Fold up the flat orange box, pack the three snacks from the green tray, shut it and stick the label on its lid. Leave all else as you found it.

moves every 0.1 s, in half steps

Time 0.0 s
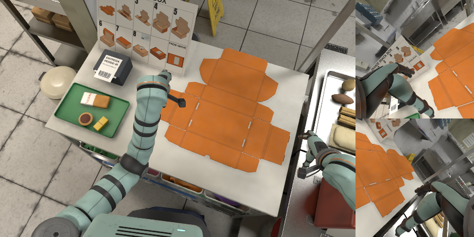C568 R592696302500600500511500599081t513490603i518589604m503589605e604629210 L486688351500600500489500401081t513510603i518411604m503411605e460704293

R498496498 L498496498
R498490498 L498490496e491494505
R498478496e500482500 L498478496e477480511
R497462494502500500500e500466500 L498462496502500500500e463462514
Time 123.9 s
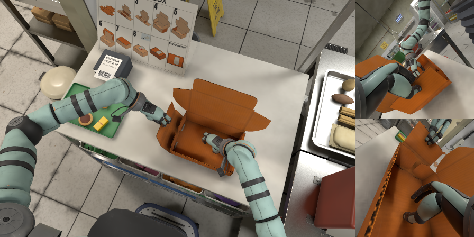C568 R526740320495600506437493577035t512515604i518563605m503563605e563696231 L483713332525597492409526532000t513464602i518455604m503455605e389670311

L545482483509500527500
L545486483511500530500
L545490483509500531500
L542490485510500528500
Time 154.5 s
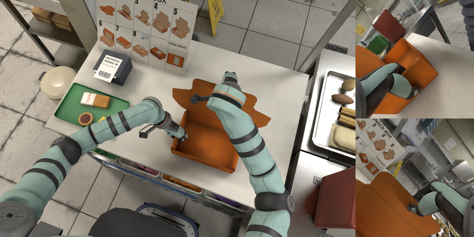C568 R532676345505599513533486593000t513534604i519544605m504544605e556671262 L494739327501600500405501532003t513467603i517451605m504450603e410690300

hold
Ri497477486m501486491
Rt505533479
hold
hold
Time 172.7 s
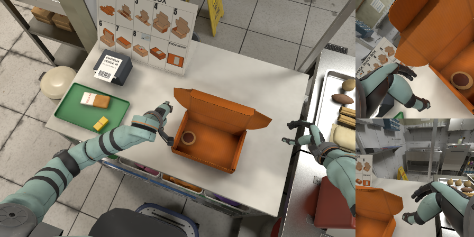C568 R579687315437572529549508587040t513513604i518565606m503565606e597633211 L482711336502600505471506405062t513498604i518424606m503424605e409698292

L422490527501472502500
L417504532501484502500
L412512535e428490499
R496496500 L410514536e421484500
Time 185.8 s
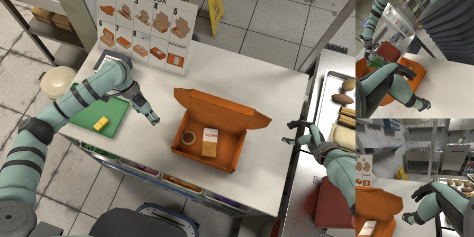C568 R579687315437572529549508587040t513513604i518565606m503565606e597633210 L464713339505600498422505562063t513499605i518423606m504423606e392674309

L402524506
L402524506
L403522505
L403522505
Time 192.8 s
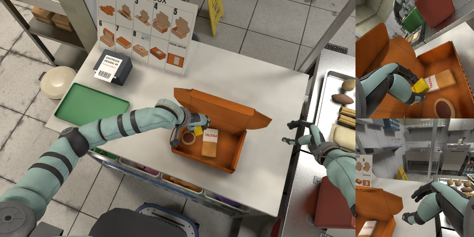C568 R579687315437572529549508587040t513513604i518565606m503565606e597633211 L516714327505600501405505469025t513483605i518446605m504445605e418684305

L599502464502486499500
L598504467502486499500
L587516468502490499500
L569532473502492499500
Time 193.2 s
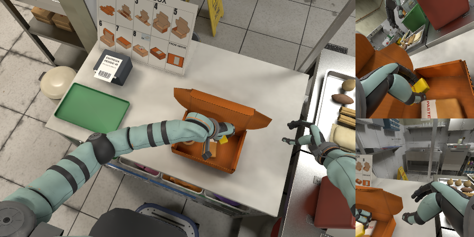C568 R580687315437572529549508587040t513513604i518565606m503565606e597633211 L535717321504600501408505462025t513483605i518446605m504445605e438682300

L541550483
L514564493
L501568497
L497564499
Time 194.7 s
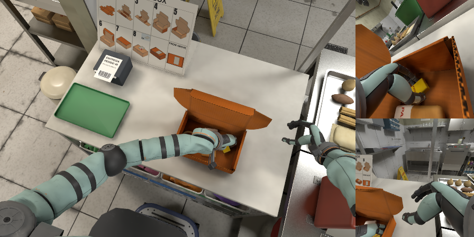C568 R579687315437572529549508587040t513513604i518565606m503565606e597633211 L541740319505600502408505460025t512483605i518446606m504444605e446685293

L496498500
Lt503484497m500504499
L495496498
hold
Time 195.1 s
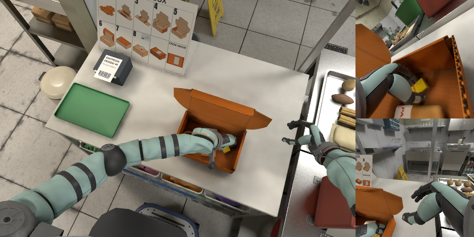C568 R579687315437572529549508587040t513513604i518565606m503565606e597633211 L540740319505600502408505460025t513483605i518445606m504444605e446685293

hold
hold
Lt501492499i500506499m500502500
Lt499500500i500501500m500501500
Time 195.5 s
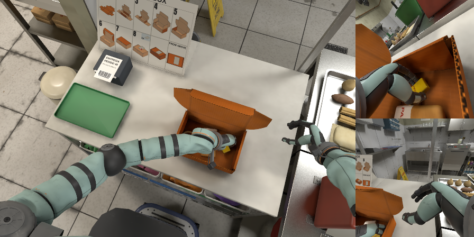C568 R579687315437572529549508587040t513513604i518565606m503565606e597633211 L540740319505600502408505460026t513483605i518445606m504444606e446685293

Lt500501500i500499500m500499500
Lt500501500i500498500m500498500
Lt500502500i500498500m500497500
Lt500502500i500497500m500497500
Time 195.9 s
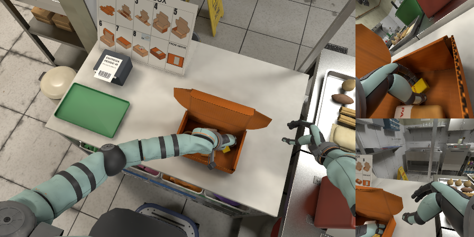C568 R579687315437572529549508587040t513513604i518565606m503565606e597633211 L540740319505600502408505460031t513485605i518442606m504441606e446685293

Lt500504499i500493499m500494499
Lt500501499
Lt500499500i500496500m500497500
Lt500498500i500499500m500499500
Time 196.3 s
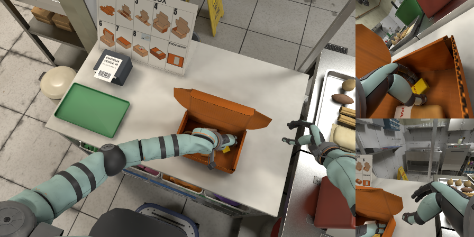C568 R579687315437572529549508587040t513513604i518565606m503565606e597633211 L540740319505600502408505460038t513487604i518436605m504436605e446685293

L497492499
L497484499
L497470499
L497452499
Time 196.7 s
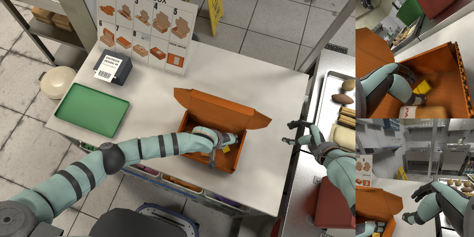C568 R579687315437572529549508587040t513513604i518565606m503565606e597633211 L540736319505600502409505460037t513486604i518437605m504436605e445685294

L498452496
L496474497
L497492499
hold
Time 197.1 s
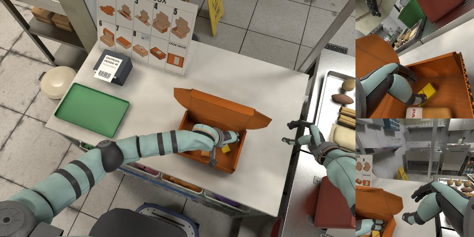C568 R579687315437572529549508587040t513513604i518565606m503565606e597633211 L540732319505600502408505460037t513486604i518437605m504436605e444684295

hold
L471496504500484500500t500505500i500494500m500494500
L445494511500468500500t500511500i500488500m500489500
L434494512500464500500t500516500i500484500m500484500
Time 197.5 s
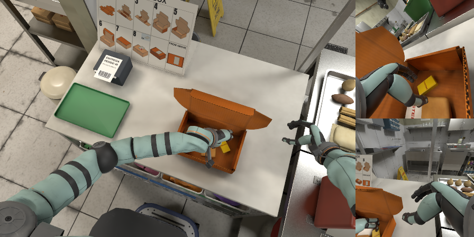C568 R580687315437572529549508587040t513513604i518565606m503565606e597633211 L533731321504600503416505447052t513492605i518428606m504429605e439687295

L434496512500464500500t500515500i500486500m500486500
L435496514500464500500
L435496514500464500500
L437496513501464502500
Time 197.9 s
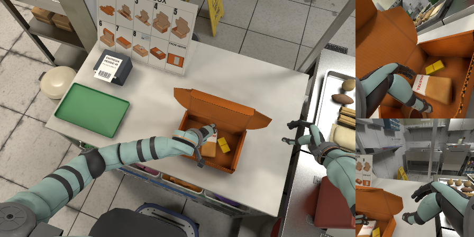C568 R579687315437572529549508587040t513513604i518565606m503565606e597633211 L521731323504600503431506428075t513505604i518417605m504417605e429695292

L437496513501464502500e469524484
L438500512501466502500e472520485
L443506512501470502500
L458518511500482500500
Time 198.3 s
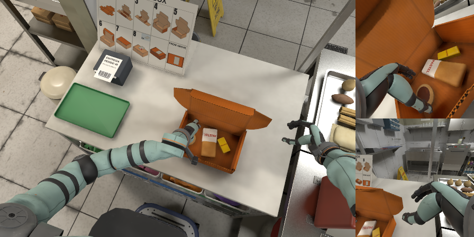C568 R579687315437572529549508587040t513513604i518565606m503565606e597633211 L507732327503600505452506412075t513505604i518417605m504417605e422700288

L476532506
L488536502
L496530500
L497516499
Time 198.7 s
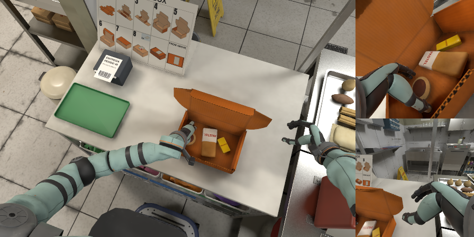C568 R579687315437572529549508587040t513513604i518565606m503565606e597633211 L505739328503600505453505412075t513505604i518417605m504417605e420701287

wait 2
L497498499
Lt500497500i500502500m500503500
Lt500495500i500505500m500505500
Lt500495500
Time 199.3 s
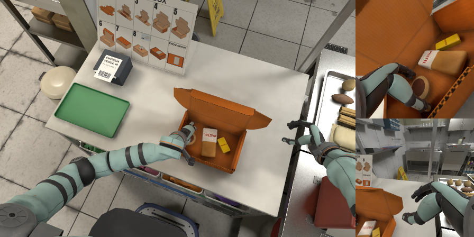C568 R579687315437572529549508587040t513513604i518565606m503565606e597633211 L505740327503600505453505412070t513502605i518419606m504420605e420701287

Lt500495500i500504500m500505500
Lt500495500i500504500m500505500
Lt500495500i500504500m500505500
Lt500495500i500504500m500505500
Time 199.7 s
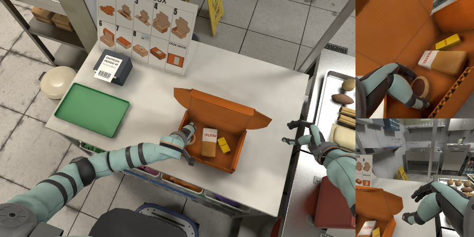C568 R579687315437572529549508587040t513513604i518565606m503565606e597633211 L505740327503600505453505412059t513496605i518425605m504426605e420701287

Lt500495500i500504500m500505500
Lt500496500i500504500m500505500
Lt500501500i500504500m499500500
Li500505500m500499500
Lt500497500i500501500m500501500
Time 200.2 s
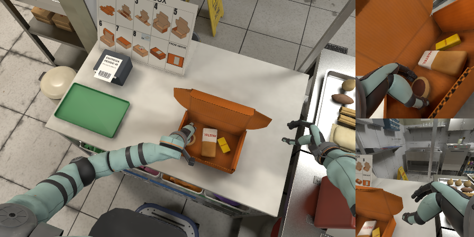C568 R579687315437572529549508587040t513513604i518565606m503565606e597633211 L505740327503600505453505412053t513495605i518430605m503428605e420701287

Lt500491500i500502500m500503500
hold
Li500503500m500503500
Li500504500
Lm500504500
Lm500504499
Lt500493500
L499498498
L503496496
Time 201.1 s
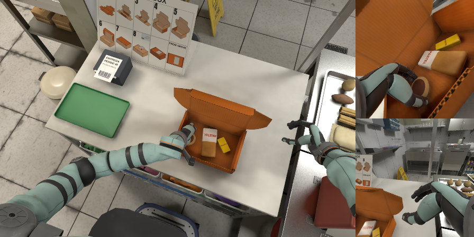C568 R579687315437572529549508587040t513513604i518565606m503565606e597633211 L505739327503600505453505412049t513492605i518430606m503430605e420701287

L508494494
L511496494
L511498494
L506498495
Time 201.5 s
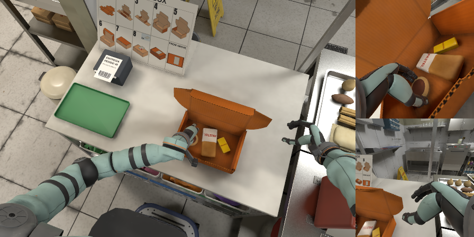C568 R579687315437572529549508587040t513513604i518565606m503565606e597633211 L508739326503600505453505412048t513491605i518431606m503430605e422701287

L501498497
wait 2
Lt500497500i500502500m500501500
Lt500499500i500500501m500500501
Lt500501500i500499500m500499500
Lt500502500i500498500m500498500
Lt500503500i500497500m500497500
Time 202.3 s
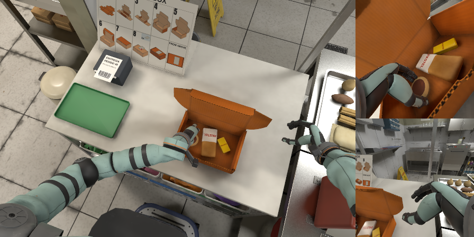C568 R579687315437572529549508587040t513513604i518565606m503565606e597633211 L508739326503600505453505412051t513493605i518429606m503429605e423701287

Lt500503500i500497500m500497500
Lt500505500i500494500m500494500
hold
hold
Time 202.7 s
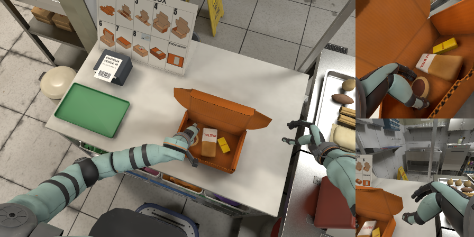C568 R579687315437572529549508587040t513513604i518565606m503565606e597633211 L508739326503600505453505412060t513497605i518424606m503425605e423701287

hold
L497492499
L497482499
L497466499
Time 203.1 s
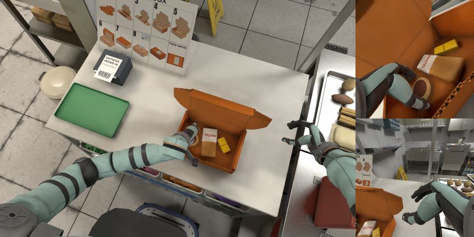C568 R579687315437572529549508587040t513513604i518565606m503565606e597633211 L508737326503600505453505412063t513498605i518423606m503423605e423701287

L499444498e506488515
L499424498e503472537
L497408499e502458551
L488416502496496493500e494470537
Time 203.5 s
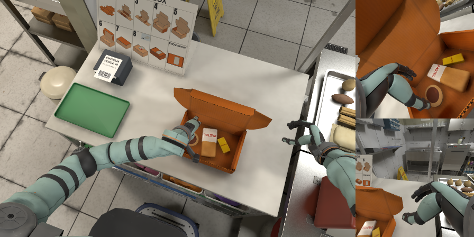C568 R579687315437572529549508587040t513513604i518565606m503565606e597633211 L508720326504600505453506412063t513498605i518423606m503423605e423696293

L471440506489492483500
L461458507484488474500
L456464507484486470500
L456466507484486470500
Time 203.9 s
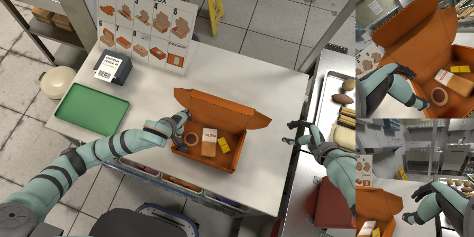C568 R579687315437572529549508587040t513513604i518565606m503565606e597633211 L502712328520598496461505408063t513498605i518423606m503423605e414697294

L457468509482486471500
L459468508482486471500
L459468508484486470500
L457468509483486468500
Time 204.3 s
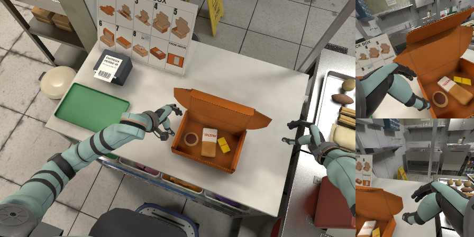C568 R579687315437572529549508587040t513513604i518565606m503565606e597633211 L492704330546588487473499404063t513498605i518423606m503423605e404700290

L458468506482488469500
L456468507482488471500
L457468509485486472500
L461464529489490479500
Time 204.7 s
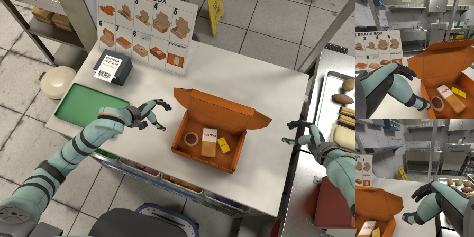C568 R579687315437572529549508587040t513513604i518565606m503565606e597633211 L484697332565574482482493402063t513498605i518423606m503423605e396702285

L465458563494496489500
L466454586
L467452592
L473460570
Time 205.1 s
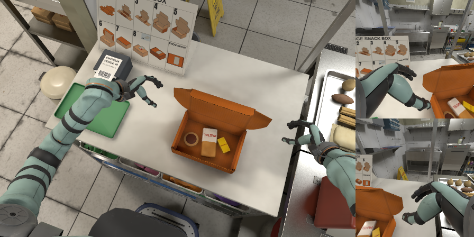C568 R579687315437572529549508587040t513513604i518565606m503565606e597633211 L477687350567572481482491402063t513498605i518423606m503423605e393694294

L484478531
hold
hold
hold
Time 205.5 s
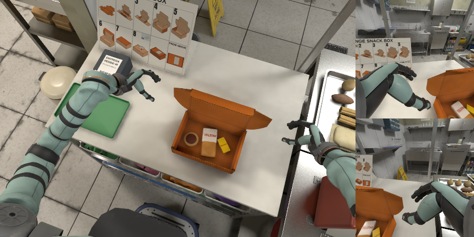C568 R579687315437572529549508587040t513513604i518565606m503565606e597633210 L476686352567572482482492402063t513498605i518423606m503423605e393691297

hold
L500500500
L500500500
L500500500
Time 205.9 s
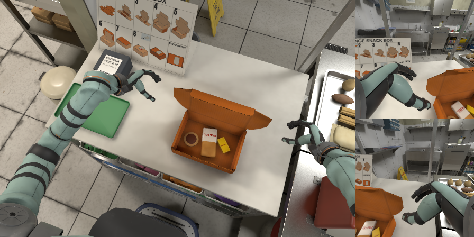C568 R579687315437572529549508587040t513513604i518565606m503565606e597633211 L477686352567572482482492402063t513498605i518423606m503423605e393691297

hold
hold
R486508521502502499500 L520508508502500499500t500499500m500503500
R476520544504502498500 L543520518504500498500t500494500i500506500m500508500
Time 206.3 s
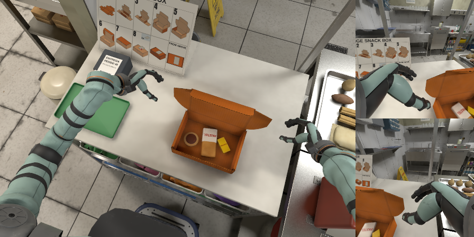C568 R577688318437572530550507586040t513513604i518565606m503565606e596634213 L480688354567572482482492402062t513498605i518423606m503424605e395692297

R474526554504502498500 L553526524t500490500i500509500m500511500
R474526550504502498500 L552526522504498498500t500490500i500509500m500505500
R473524534 L543524509t500498500i500503500m500505500
R472522519 L534524496t500498500i500503500
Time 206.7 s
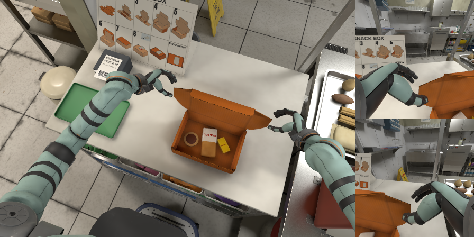C568 R572695328438572532551506586040t513513604i518565606m503565606e594638223 L491695358568571483482494402045t513490605i518431606m503433605e404693298

R472522510 L527524491t500500499m500501500
R474522507 L524524490t500494499i500505499m500501499
R483514507 L513514495t500498500i500502500m500501500
hold
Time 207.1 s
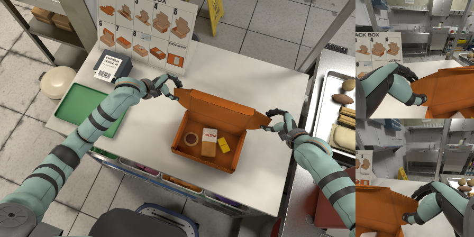C568 R568699330438572532551505586040t513513604i518565606m503565606e593639228 L495699356568571484483494402039t513486604i518435606m503434605e408695296

Li500499500
hold
hold
hold
R496496497 L496496497
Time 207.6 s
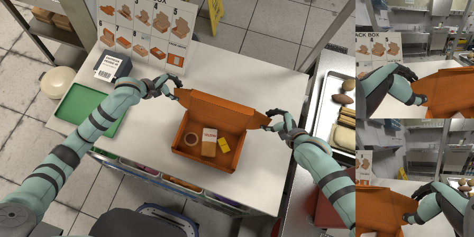C568 R568699330438572532551505586040t513513604i518565606m503565606e593639228 L495699356568571484483494402040t513487605i518434605m503435605e408695296

R496496497 L496496497
hold
R496496497
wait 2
Rt500505500i500494500m500494500 Lt500494500i500505500m500505500
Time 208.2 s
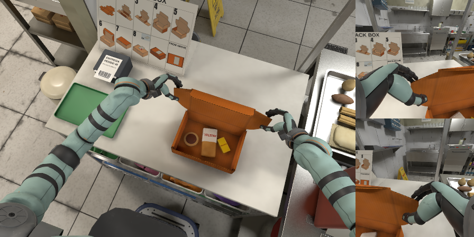C568 R568699330438572532551505586039t513513604i518565606m503565606e593639228 L495699356568571484483494402040t513487605i518434605m503435605e408695296

hold
Rt500505500i500494500m500494500 Li500505500m500505500
Rt500504500i500494500m500494500 Lt500495500i500505500m500505500
Rt500504500i500494500m500494500 Lt500495500i500505500m500505500
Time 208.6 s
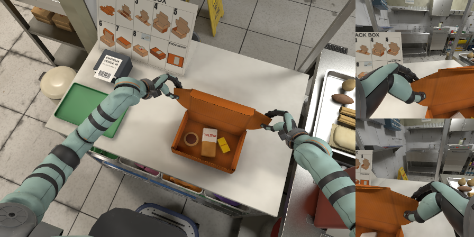C568 R568699330438572532551505586026t513519604i518557606m503557606e593639228 L495699356568571484483494402026t513480605i518441605m503442605e408695296

Rt500504500i500494500m500494500 Lt500495500i500506500m500505500
Rt500504500i500494500m500494500 Lt500495500i500506500m500505500
Rt500504500i500494500m500494500 Lt500495500i500506500m500505500
Rt500504500i500494500m500494500 Lt500494500i500506500m500506500
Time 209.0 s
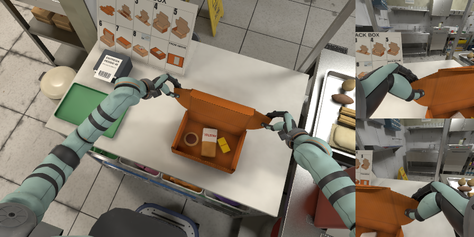C568 R568699330438572532551505586014t513523604i518550606m503550606e593639228 L495699356568571484483494402014t513474605i518448606m503448606e408695296

Rt500504500i500493499m500494499 Lt500494500i500506500m500506500
Rt500505500i500493499m500494499 Lt500494500i500506500m500506500
Rt499505500m500494500 Lt499494500i500506500m500506500
Rt499505500i500497500m500496500 Lt499494499i500506499m500506499
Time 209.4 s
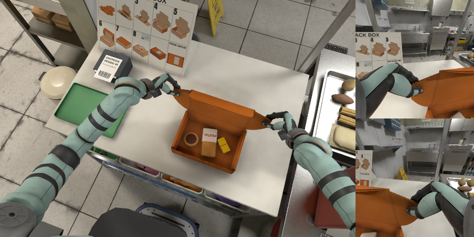C568 R568699330438572532551505586002t513528605i518543605m503544606e593639228 L495699356568571484483494402001t513468605i518455606m503454606e408695296

Rt500505500m500499500 Lt500496499i500503499m500502499
Rt500504499m500498499 Lt501490496i499506497m501503497
Rt501509496i499495497m500496497 Lt502484494i499509496m501505497
Rt502515494i499490495m501493496 Lt502483493i499510496m501506497
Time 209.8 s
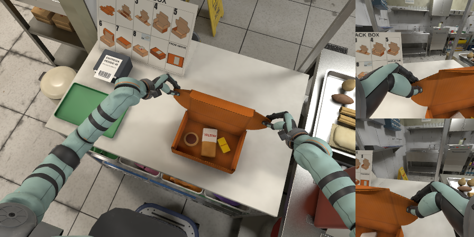C568 R568699330438572532551505586000t513530604i518541605m503543605e593639228 L495699356568571484483494402000t513467605i518456605m504454605e408695296

Rt502515494 Lm500507497
Rm501493497 Li499511495
hold
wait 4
R492498489499510498500 L496496488500490500500
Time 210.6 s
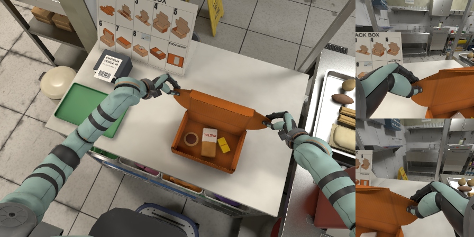C568 R568699330438572532551505586000t513531604i520541604m504542605e593639228 L495699356568571484483494402000t513467604i519457605m503455605e408695296

R484498481499520498500 L496494479501480502500
R479494477500524500500 L496494475501476502500
R479494477500530500500 L498494470501472502500
R478494480500532500500 L504494469501468502500t504484493i498509496
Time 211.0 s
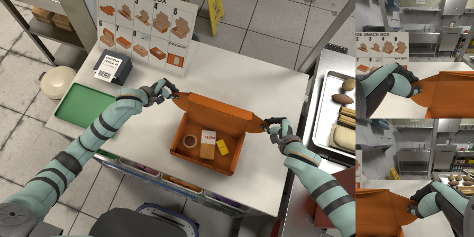C568 R566699326446573542566505575000t512531604i520541604m504543606e595644222 L494698352569573497501495400000t511466604i519457605m503454606e409699291

R475496486502534499500 L509496470500466500500
R469496489499536498500t504514495m500492496 L512496471500464500500e534512478
R466498491499536498500 L514498470501464502500e528504490
R463498490501534497500 L515496472503466501500t505486495i498513495m501508496e534502491
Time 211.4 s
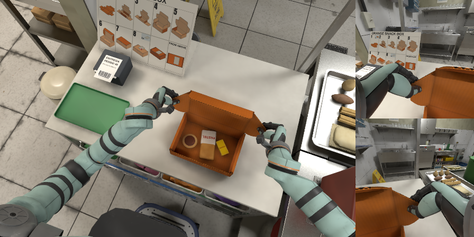C568 R563698323458573554582504558000t512532603i520542605m504543606e594651221 L495698348567573513524496403000t512465604i518455606m503454605e416703285

R459498490504534498500t504513495i497489495 L518498470504466500500e538504487
R456498489505534497500e476556533 L523498466505466497500i499513494m501504498e541504483
R454502490509532495500e467576531 L524502465509468495500e543506475
R452506489512526494500e458596520 L524506463513474495500e533510469
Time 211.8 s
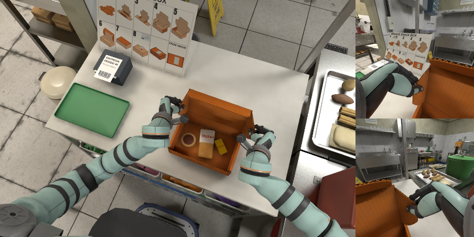C568 R556698321478571567595500532000t516530604i523542605m504539604e589662227 L498698342560571536552500414000t516466604i518453606m504457604e424704281

R455514483518516491500t500516494i493488494m500499499e451610496 L517510459520484494500t499485494m500503499e510514472
R461520477523508488500e452606473 L510516459526492493500e484516479
R466524470527504486500e458588459 L503524458529498491500t496487494e465516485
R473530469527500483500e463572451 L498528461530502493500e455512492
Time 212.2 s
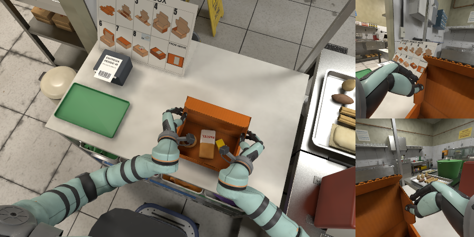C568 R551701316491560580597487520000t517531604i522546606m504540604e580683221 L499701335558560555561513422000t518464604i519450607m503455605e422708275

R475536470527496482500e466560448 L497534463531504495500t495488495i498518493
R477540474524496481500e464554449 L497538468530506498500
R482544478521496480500t497514495i494483493m500499500e457552448 L497542472529506499500t494488495
R484548481521496480500e451554444 L499544476530506500500
